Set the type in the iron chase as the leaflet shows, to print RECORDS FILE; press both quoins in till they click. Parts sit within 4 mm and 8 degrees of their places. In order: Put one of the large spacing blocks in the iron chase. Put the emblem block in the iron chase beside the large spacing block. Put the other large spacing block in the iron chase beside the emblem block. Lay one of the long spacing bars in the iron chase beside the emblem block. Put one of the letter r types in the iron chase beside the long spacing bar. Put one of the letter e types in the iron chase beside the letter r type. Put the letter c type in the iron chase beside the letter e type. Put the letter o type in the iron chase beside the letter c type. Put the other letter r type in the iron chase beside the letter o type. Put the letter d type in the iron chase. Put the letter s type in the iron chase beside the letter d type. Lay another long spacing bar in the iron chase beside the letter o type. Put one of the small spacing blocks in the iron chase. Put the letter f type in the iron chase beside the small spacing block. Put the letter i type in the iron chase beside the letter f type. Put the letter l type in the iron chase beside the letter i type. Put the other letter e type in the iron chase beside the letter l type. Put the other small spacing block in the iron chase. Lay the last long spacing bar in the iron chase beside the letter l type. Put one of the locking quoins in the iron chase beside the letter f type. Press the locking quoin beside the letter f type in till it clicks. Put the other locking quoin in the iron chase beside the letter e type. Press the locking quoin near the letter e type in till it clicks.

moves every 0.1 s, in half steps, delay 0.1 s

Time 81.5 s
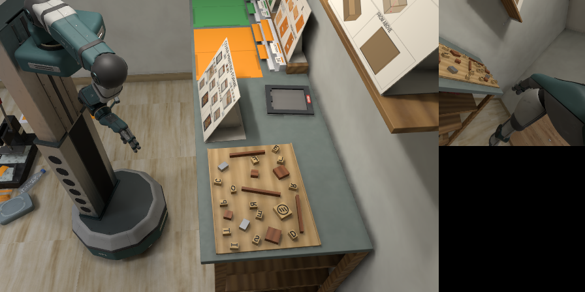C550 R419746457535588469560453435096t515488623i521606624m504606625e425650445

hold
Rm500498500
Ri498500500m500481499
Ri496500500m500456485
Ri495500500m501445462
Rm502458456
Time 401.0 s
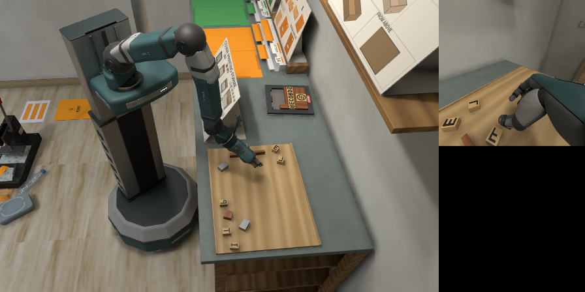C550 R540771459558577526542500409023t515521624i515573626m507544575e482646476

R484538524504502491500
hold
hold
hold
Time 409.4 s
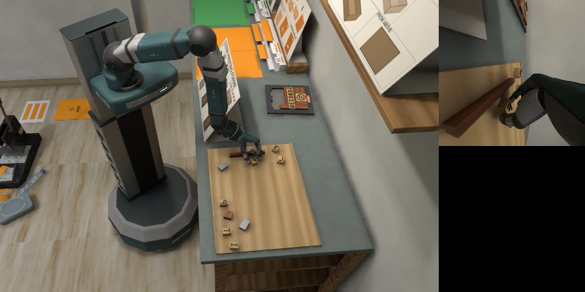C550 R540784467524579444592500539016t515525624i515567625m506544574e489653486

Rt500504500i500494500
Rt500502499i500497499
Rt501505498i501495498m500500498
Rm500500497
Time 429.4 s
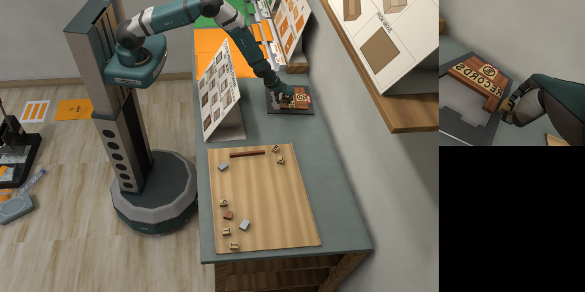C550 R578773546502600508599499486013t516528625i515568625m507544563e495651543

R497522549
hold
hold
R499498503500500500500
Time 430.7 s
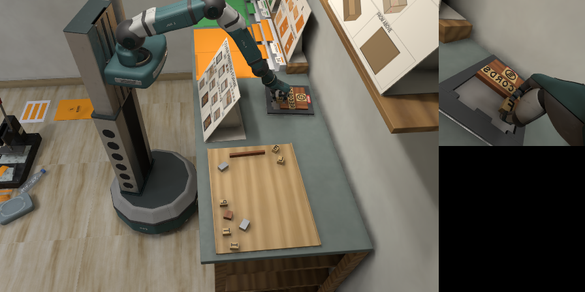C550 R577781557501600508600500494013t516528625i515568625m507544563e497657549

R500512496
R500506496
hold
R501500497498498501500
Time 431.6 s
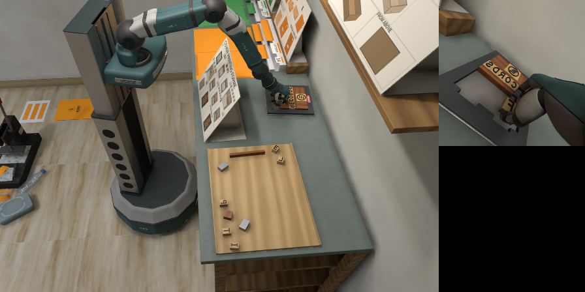C550 R577784556500600506600500496014t516527625i515568625m507545562e498660548

Rt500499500i500501500
Rt501497500i500503500
Rt500497500i500503500
hold
R500498500t500497500i500501500m500500501
hold
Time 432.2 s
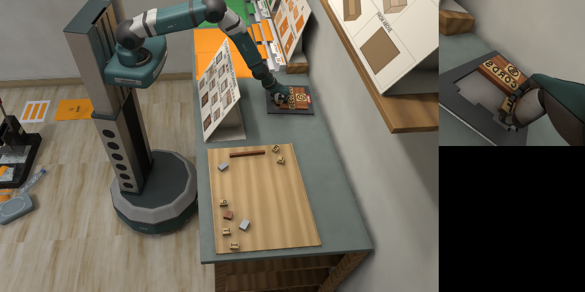C550 R577784556500600506600500496018t516524625i515571625m507544563e498660548

Rm500500501
hold
R500498500
hold
R497496499m500500501
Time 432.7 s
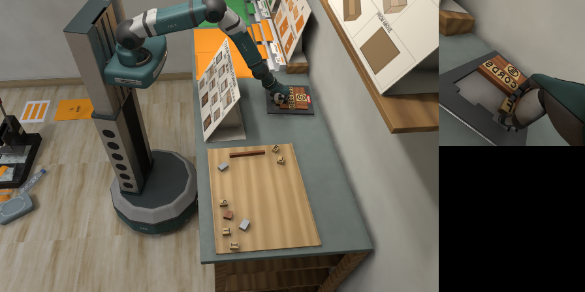C550 R577784556500600506600500496021t516522625i515571625m507544565e498659548

R497490499i500499500m500499505
R500482500t499500500m500500506
R500480500m500500506
R497480499i500501500m500500505
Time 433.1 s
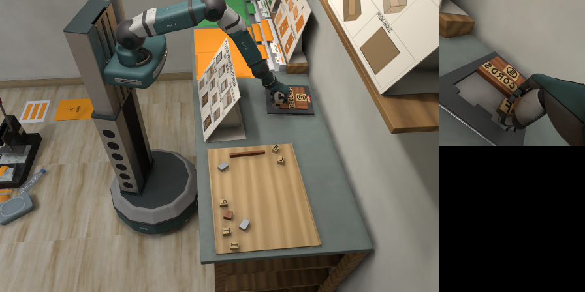C550 R577782556500600506600500496020t516522625i515571625m507544569e497658548

R488484499499498503500i500501500m500500502
R474490503499498510500m500500502
R459490504499500523500
R447492504499500532500
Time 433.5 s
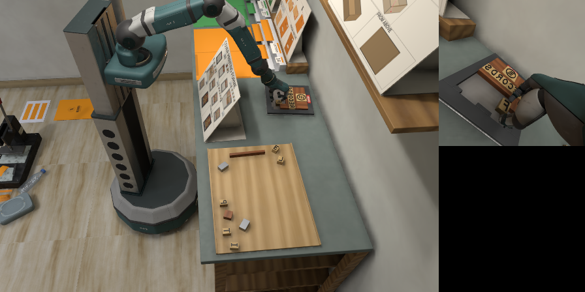C550 R574779556497600506600503496021t515522625i515572625m507544573e496654548

R455502501499500523500
R473512501
R488520499
R498524501
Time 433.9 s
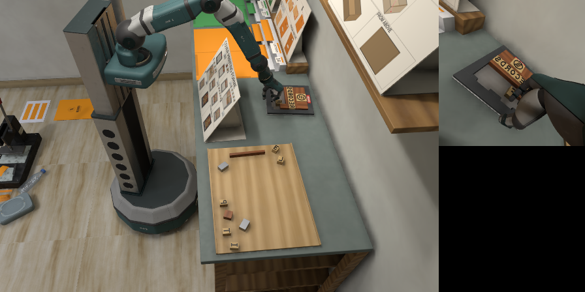C550 R565779557482598505598518496021t515522625i515572625m507544574e495650549

R512516501
R524504498
R529500498
R527500499
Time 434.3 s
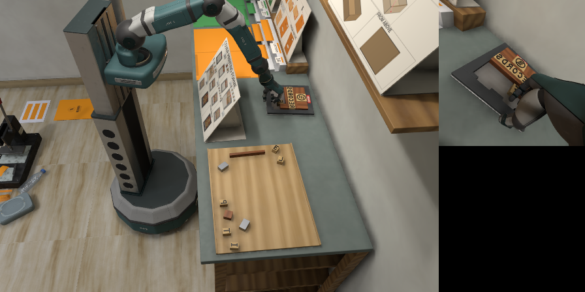C550 R567782557482598505598519496021t515522625i515572625m507544574e496654549

R518500499
R506500499
R502500499500500500500
R502500499i499504501
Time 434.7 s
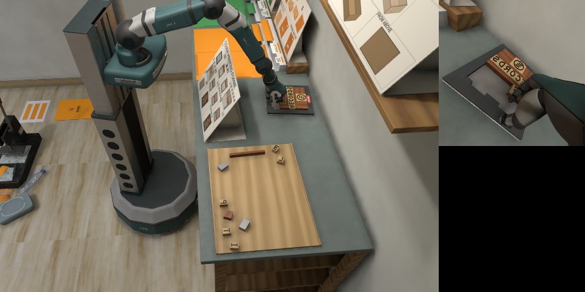C550 R570782557481598505598519496019t515522625i516568625m507544574e497656549

Ri499505501
hold
R498496501i499506501
R497490499
R500472496499500498500
R507452487499500494500
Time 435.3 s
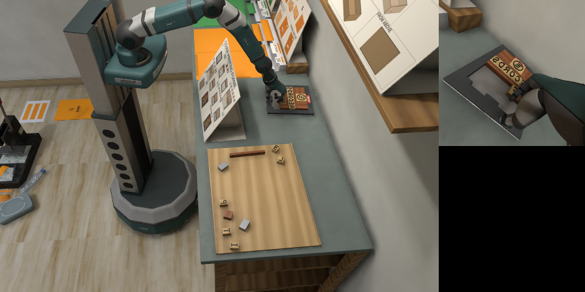C550 R570780556481598505598519496021t515522625i515573626m507544574e497655549

R527444465497500479500i500498500
R542450448495500466500i500497499
R532472458496500475500
hold
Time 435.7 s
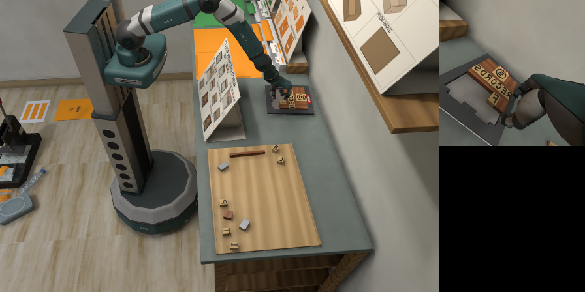C550 R577770548498600503600502496021t515522625i515572626m507544574e494648545

R501500497499500498500
hold
hold
R559500500
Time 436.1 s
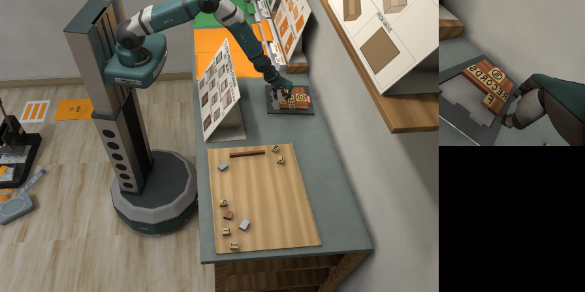C550 R578769548500600502600500496020t515522625i515571625m507544574e494648544

R607500501
R581502502
R528500501
hold
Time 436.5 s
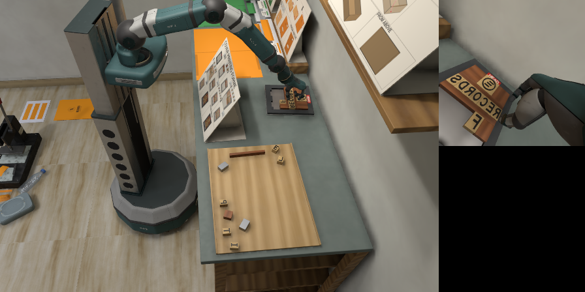C550 R593770548499600502600501496020t515522625i515571625m507544574e498658544

hold
R503502501
hold
B500500497
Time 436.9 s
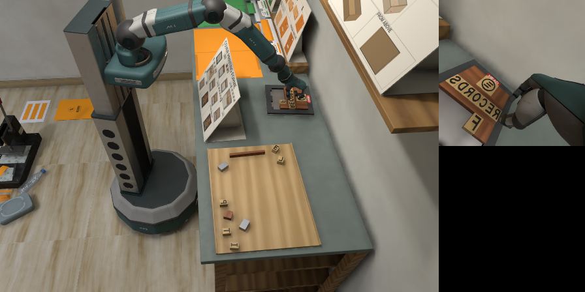C550 R593770548500600502600500496020t515522625i515571625m507544574e498658545

B498500490
B495500479
R498500497 B493500469
B491500460
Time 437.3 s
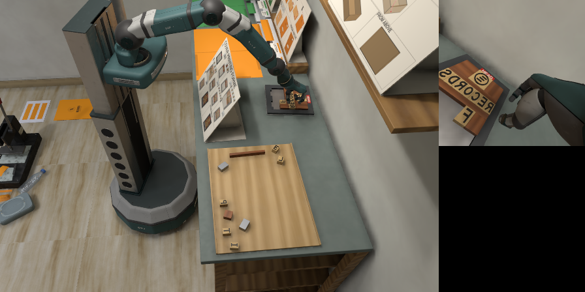C550 R591770539500600502600500491020t515522625i515571625m507544574e497658541

B490500450
R501500497 B488501442
B487501435
B485501431
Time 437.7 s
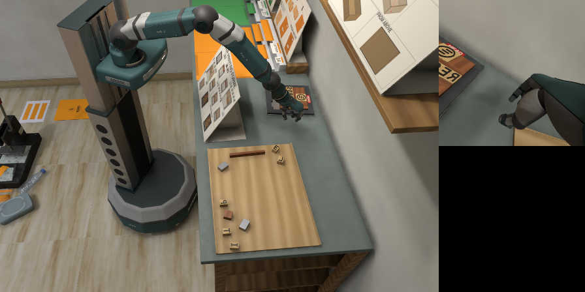C550 R582770509500600502597500475020t515522625i515571625m507544574e490658528

B485501427
B484501423
R499500499 B484501422
B485501423
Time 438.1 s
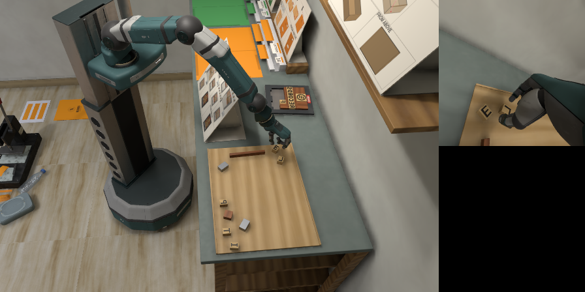C550 R562770471501600502589500454020t515522625i515571625m507544574e477658511

B486501425
B486501427
R500500500 B487501433
B488501440
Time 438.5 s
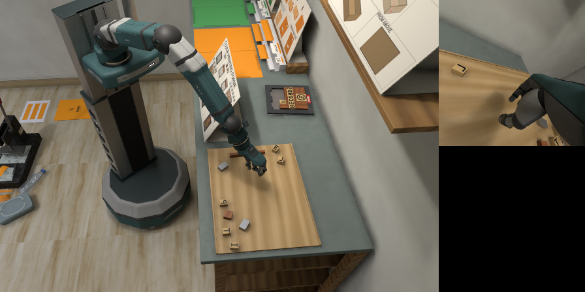C550 R535770439501600502576500435020t515522625i515571625m507544574e460658497

B490501448
R502500501 B492501458
B495501468
B497501478
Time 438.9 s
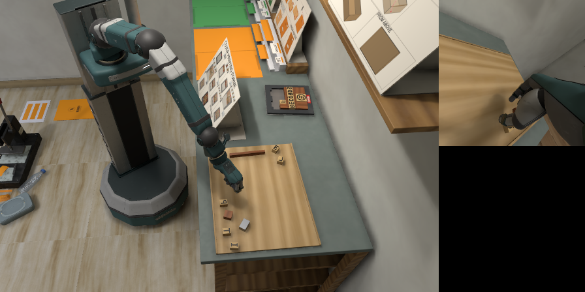C550 R514769423502600502566500425020t515522625i515571625m507544574e447658490

R500500500 B499501488
R501500502 B504501491
B515500484
R501502496 B528500469
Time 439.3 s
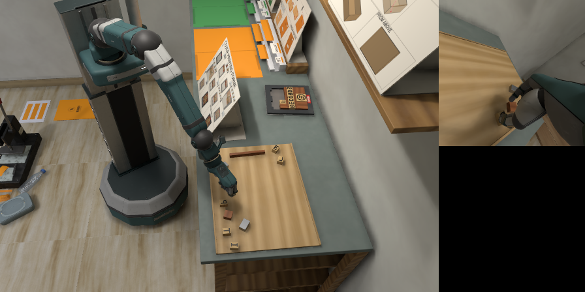C550 R511769420502600501564500423020t515522625i515571625m507544574e444658488

B540499453
R499504494 B549497442
R498500498 B557496435
B562496433
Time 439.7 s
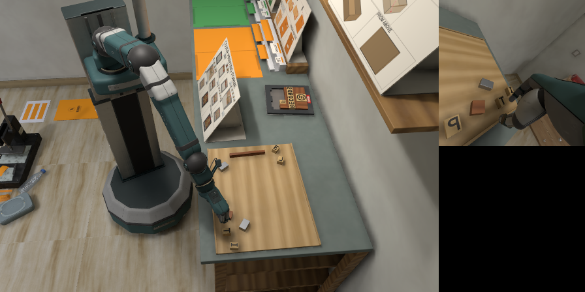C550 R501769389502600501554500416020t515522625i515571625m507544574e444658468

R500502498 B565495432
B565494430
B562495435
B557495444
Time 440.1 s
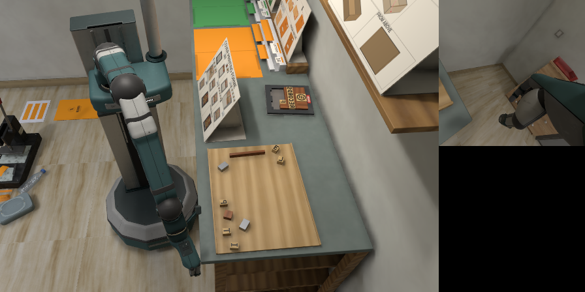C550 R478770344502600501537500407020t515522625i515571625m507544574e438658434

B549496452
B539497462
B528497475
R501496504 B515498488
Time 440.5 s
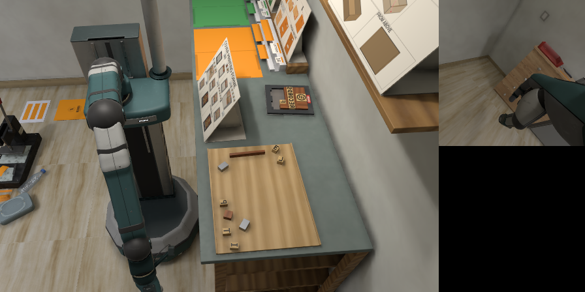C550 R457770315502600501524500403020t515522625i515571625m507544574e428658408

R503496505
hold
hold
hold
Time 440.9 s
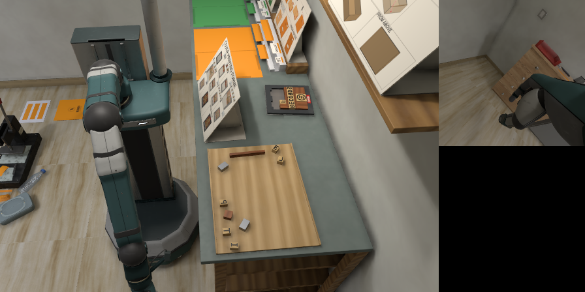C550 R456769314502600500523500403020t515522625i515571625m507544574e427658404

hold
hold
hold
hold
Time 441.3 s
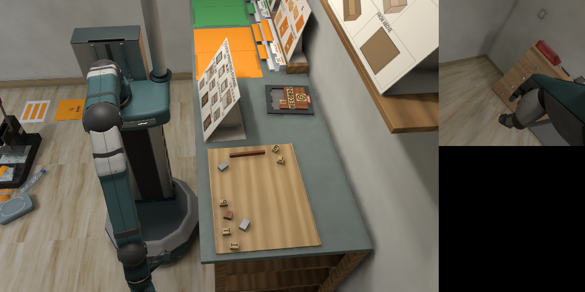C550 R456769313502600501523500403020t515522625i515571625m507544574e427658404

hold
R500500500
R521500522497488507500t500496499i500504500 B500500500
R558504559493464516500
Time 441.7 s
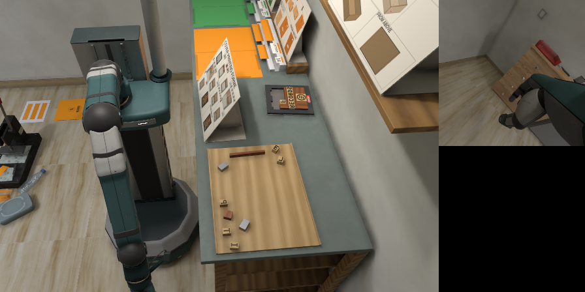C550 R456769314502600500524500403021t515522625i515571625m507544574e427658404

R585506583489448523500t500497500
R591506594487442525500
R592506596485442524500
R592508596484444522500
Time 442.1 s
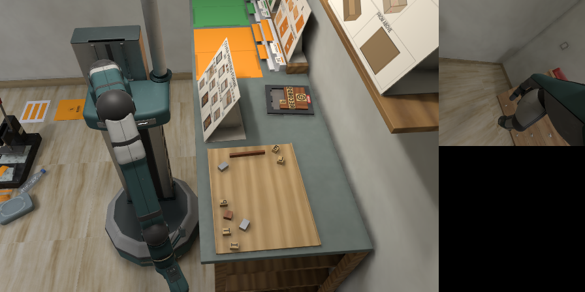C550 R472771331487599489559499419026t515518624i515575625m507544574e435652409

R592510598482444519500
R594508600479446517500
R590510599477448516500
R590510599476448512500
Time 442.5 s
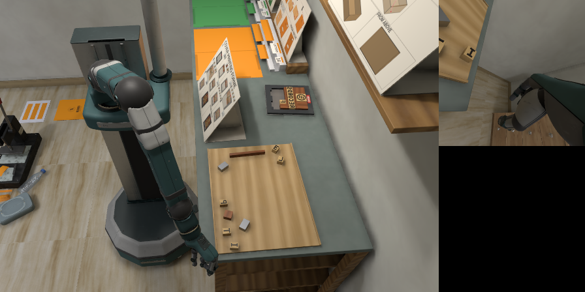C550 R491772351482593468587500450026t515518625i515575625m507544574e447648417

R590510599476450510500
R588510599475452508500
R577516587477460505500
R558530567482470502500
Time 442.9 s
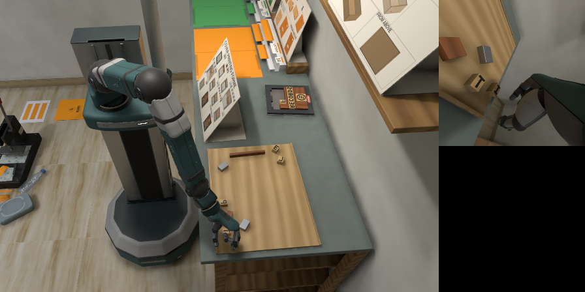C550 R510774371491583445599500484026t515518625i515575625m507544574e458648426

R536532541490482500500
R517516519
hold
hold
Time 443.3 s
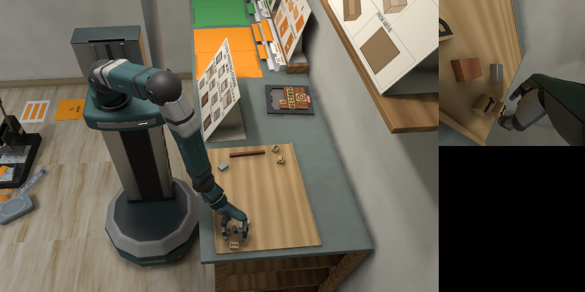C550 R516779377497579439600500495026t515518625i515575625m507544574e464653429

R500500502
hold
hold
hold
R500512492498500498500
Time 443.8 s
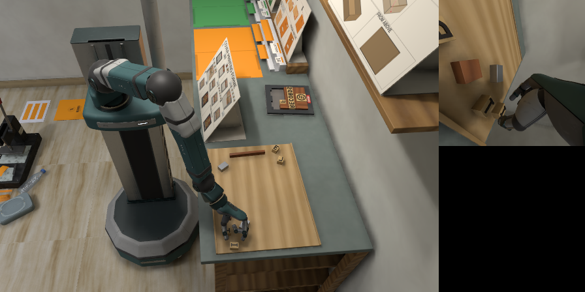C550 R516779378497579439600500495026t515518625i515575625m507544574e465652429

R501522485496500499500
R500528482496500501500
R498526484496500501500
R498516490
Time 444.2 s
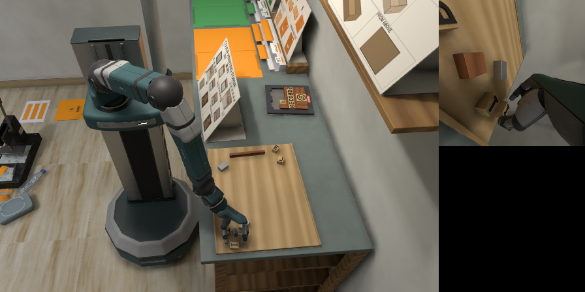C550 R517782375497578438600500495026t515518625i515575625m507544574e465657428

hold
hold
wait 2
Rt500506500i500496500
hold
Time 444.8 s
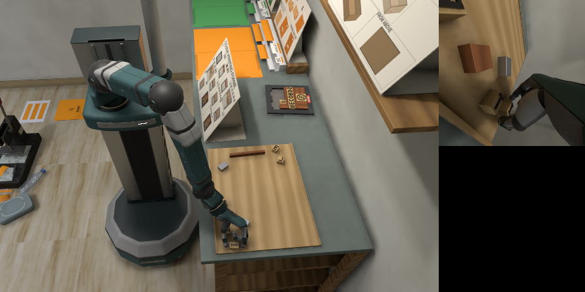C550 R516785374497577437600500495026t515518625i515575625m507544574e465659427

Rt500506500i500496500
Rt500505500i500496500
Rt500505500i500496500
Rt500505500i500496500
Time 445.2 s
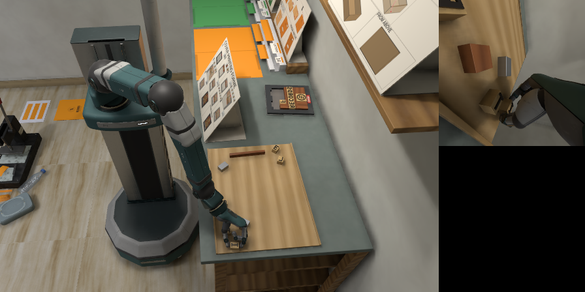C550 R516784374497577437600500495017t515525625i515571625m507544574e465659427

Rt500501500i500499500
Rt500504499i501496499m500500499
Ri501495499m500500497
Rt501506498i501494499
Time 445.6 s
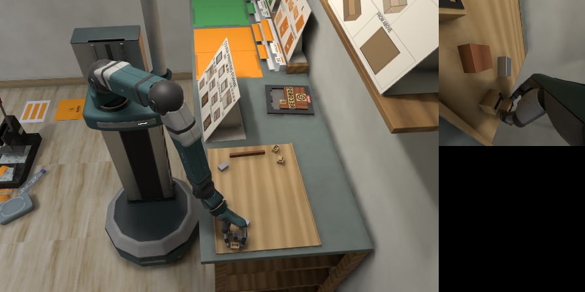C550 R516784374497577437600500495014t515527625i515569625m507544573e465659427

Rm500500497
Rm500500497
Rt500505499m500500497
Rm500500497
hold
